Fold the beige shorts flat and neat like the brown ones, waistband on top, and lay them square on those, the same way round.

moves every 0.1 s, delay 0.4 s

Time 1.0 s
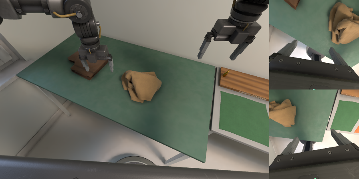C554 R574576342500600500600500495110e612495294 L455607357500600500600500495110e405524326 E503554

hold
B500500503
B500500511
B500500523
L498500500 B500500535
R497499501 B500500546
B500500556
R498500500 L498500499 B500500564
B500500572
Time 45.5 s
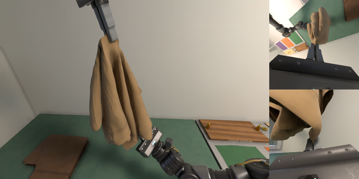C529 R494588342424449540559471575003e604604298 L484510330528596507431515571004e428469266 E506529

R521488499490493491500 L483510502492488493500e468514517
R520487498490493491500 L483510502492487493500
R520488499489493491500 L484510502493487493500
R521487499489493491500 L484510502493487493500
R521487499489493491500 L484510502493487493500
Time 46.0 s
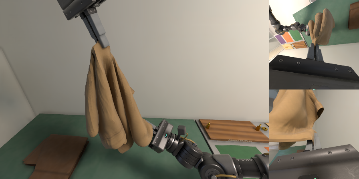C529 R502584341415465540550476583003e616590297 L478514331536593503423528557004e418473273 E506529

R520487498490493491500 L485510502493487493500
R519487499490493491500 L486511502493488493500
R519486499489493491500 L487512502492488493500
R517485499489493491500e510462487 L489512502492487493500
R516484498490493490500e507465489 L491513502492487493500
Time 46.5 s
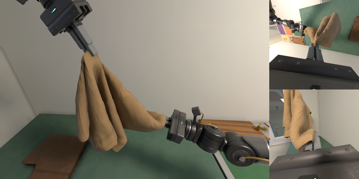C529 R513577341407486534536486592003e630569291 L470520332546589501416544533004e400481280 E506529

R514483498492494489500e505466489 L492514501491488493500
R513481499495496489500 L494514501490489493500
R511482498497497488500 L496516501489490493500
R510479498498497487500 L498515502488491493500
R509479498498496487500 L500517501488491492500
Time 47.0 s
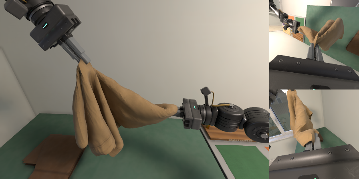C529 R522569340403510523523498597003e638548283 L464527334558582500419558505004e382495286 E506529

R507478497498496487500 L501517501488491492500
R506478497498497487500 L501517501488491492500
R506477498498497487500 L502518501488491493500
R506478498498497487500 L503518501488490493500
R506478498499496487500e485466496 L504518501488490492500
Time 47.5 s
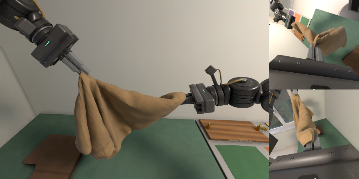C529 R527560339406529517517499598003e637535279 L463535334567574496426565482004e375506290 E506529

R506478498499496487500e484466495 L503518501488491492500
R505478498498497487500e482467496 L503518501488491492500
R504479498498497487500e480468496 L504517501488491492500
R505479498498497488500e477468496 L506516500488490492500
R504479498498497488500 L507516500488491493500
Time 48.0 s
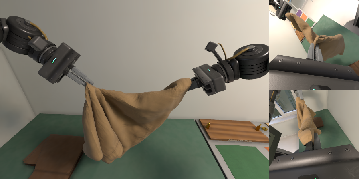C529 R530548338414550511511498599003e632519277 L464544335577564493440567457004e367520293 E506529

R503479498498497488500 L508515501487492493500
R502479498499498489500 L510515501487493493500
R502480499500500491500 L511514501486494493500
R501481499500500492500 L512513500486495493500
R501482499499500492500 L513512500486496493500e500515505
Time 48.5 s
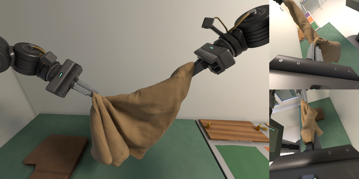C529 R533538337427568505506500600003e621503275 L467553335585552494457562435004e362533294 E506529

R499482500499500492500 L514511500486496493500
R498482500500500492500 L515511501485495493500
R498482500500500492500 L515511501485495493500
R499482499500500492500 L516511500486496492500
R499482499499500492500 L516510500486496493500
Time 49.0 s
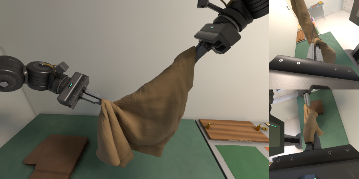C529 R533527337440580503505500600003e606488272 L474561336592538490472546416004e362544297 E506529

R499482499499500492500 L516510500486495493500
R498483500500500492500 L515510500486495493500
R498483500500500492500 L515511500486495493500
R498484500499500493500 L514510500487496494500
R499486500499500494500 L513509500488497494500
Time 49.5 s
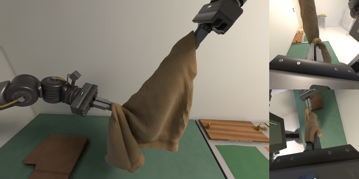C529 R533518337452587503505500600003e590479268 L482566336596524490484526405004e364553301 E506529

R500488500500500495500 L511507500490497495500
R500490500500500496500 L509505500492497496500
R500492499500500497500 L507504500494498497500
R499494499500500498500 L504503500496499498500
L502502500
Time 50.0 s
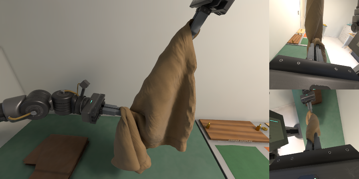C529 R532510337462593502506500600003e575474266 L489571337599512492492506401004e367562304 E506529

hold
hold
R501499499
hold
hold
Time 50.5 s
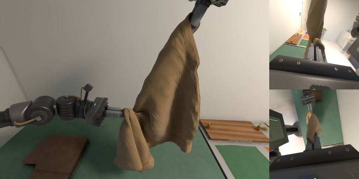C529 R531508337465594502506500600003e570474266 L491573337599508494494500400004e368565305 E506529

hold
hold
hold
hold
hold
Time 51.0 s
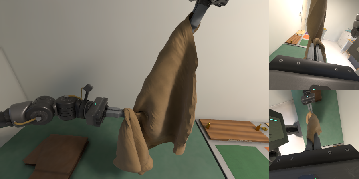C529 R532508337465594502506500600003e571474266 L491573337599509494494500400004e368565305 E506529

hold
hold
hold
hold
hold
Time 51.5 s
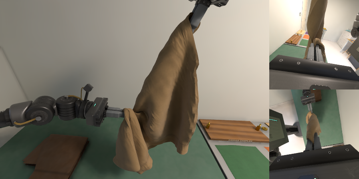C529 R532508337465594502506500600003e571474266 L491573337599509494494500400004e367565305 E506529

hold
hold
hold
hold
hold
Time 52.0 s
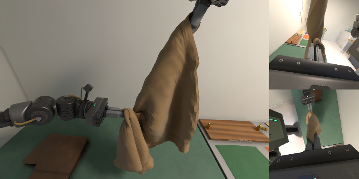C529 R532508337465594502506500600003e571474266 L491573337599509494494500400004e367565305 E506529

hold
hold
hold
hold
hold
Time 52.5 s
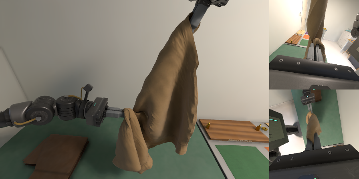C529 R532508337465594502506500600003e571474266 L491573337599509494494500400004e367565305 E506529

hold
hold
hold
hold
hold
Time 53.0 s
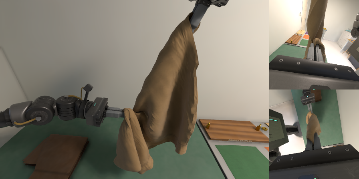C529 R532508337465594502506500600003e571474266 L491573337599509494494500400004e367565305 E506529

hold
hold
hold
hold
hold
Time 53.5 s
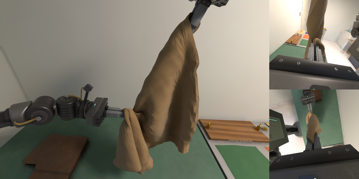C529 R532508337465594502506500600003e571474266 L491573337599509494494500400004e367565305 E506529

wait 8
L500500500500500500513
Le501496501
hold
L500499499
hold
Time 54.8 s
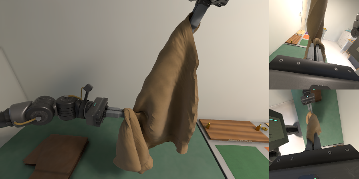C529 R532508337465594502506500600003e571474266 L491573337599509494494500400004e367565305 E506529

hold
hold
hold
hold
hold
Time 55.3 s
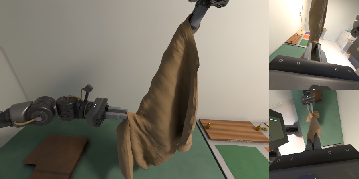C529 R532508337465594502506500600003e571474266 L491573337599509494494500400017e367564305 E506529

hold
hold
hold
hold
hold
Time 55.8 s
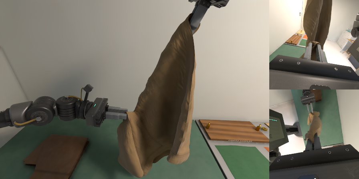C529 R532508337465594502506500600003e571474266 L491573337599509494494500400017e367564305 E506529

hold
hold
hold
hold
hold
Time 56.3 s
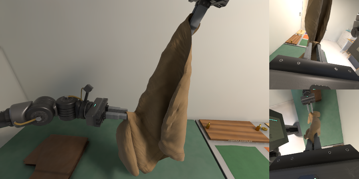C529 R532508337465594502506500600003e571474266 L491573337599509494494500400017e367564305 E506529

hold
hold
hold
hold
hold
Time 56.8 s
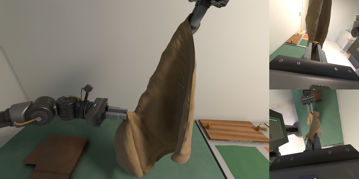C529 R532508337465594502506500600003e571474266 L491573337599509494494500400017e367564305 E506529

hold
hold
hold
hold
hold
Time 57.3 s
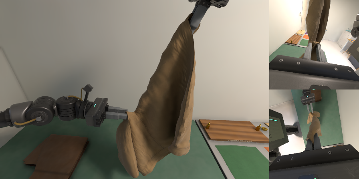C529 R532508337465594502506500600003e571474266 L491573337599509494494500400017e367564305 E506529

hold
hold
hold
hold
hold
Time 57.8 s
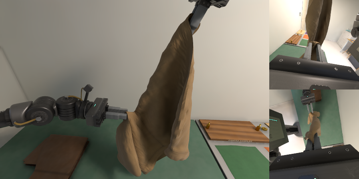C529 R532508337465594502506500600003e571474266 L491573337599509494494500400017e367564305 E506529

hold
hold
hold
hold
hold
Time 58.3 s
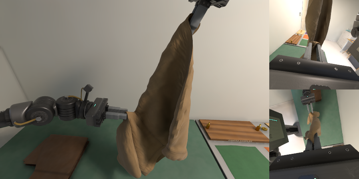C529 R532508337465594502506500600003e571474266 L491573337599509494494500400017e367564305 E506529

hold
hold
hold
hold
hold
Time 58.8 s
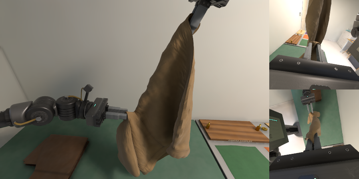C529 R532508337465594502506500600003e571474266 L491573337599509494494500400017e367564305 E506529

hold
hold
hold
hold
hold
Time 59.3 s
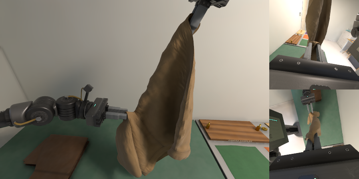C529 R532508337465594502506500600003e571474266 L491573337599509494494500400017e367564305 E506529

L500500500500500500516
hold
hold
hold
hold
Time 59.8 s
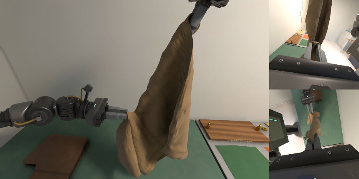C529 R532508337465594502506500600003e571474266 L491573337599509494494500400017e367564305 E506529

L497500499
R501498499 L493502500500500500504
R500496499 L488503500
R500495499 L484504500500500500503
R499495499 L480505501
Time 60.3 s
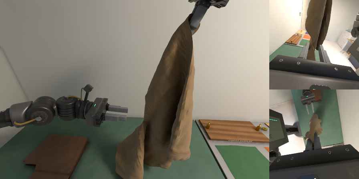C529 R532509337465594502506500600003e571474266 L491573337599509494494500400033e367564305 E506529

R500494500 L476507501500500500504
R500494500 L474508501
R500494499 L474509501
R500493499 L475510501
R501493499 L476512501500500500503
